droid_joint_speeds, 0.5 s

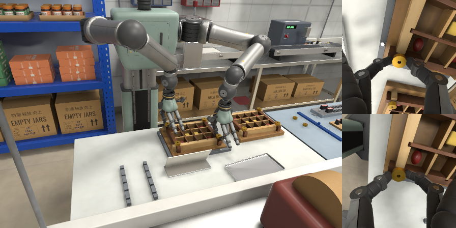R joints 101 -15 -120 118 -56 -5 -160, 261 71 74, 0 0 -100, 95 32 0, 22, tips 0 -21 145, 23 99 132, 0 18 146, -23 101 131. L joints 82 58 -101 117 -75 -12 161, 423 284 74, -1 0 -100, -98 -22 1, 22, tips 0 21 145, 23 -98 133, 0 -19 146, -23 -100 132. Torso joints 783. Base. Camera 1214 -246 713, -82 29 -50, 31 95 4

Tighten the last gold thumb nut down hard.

[-0.16, 0.09, 0.11, -0.01, -0.21, -0.08, 1.41, 0.95, 0.000, 0.005, -0.003, 0.000, -0.016, 0.012, 0.000, -0.002, -0.001, 0.000, -0.016, 0.012, 0.07, 0.02, -0.10, 0.02, 0.08, -0.01, -1.50, 0.94, 0.000, -0.003, 0.000, 0.000, 0.022, 0.014, 0.000, 0.002, -0.001, 0.000, 0.015, 0.010, 0.000, 0.000, 0.000, 0.000]
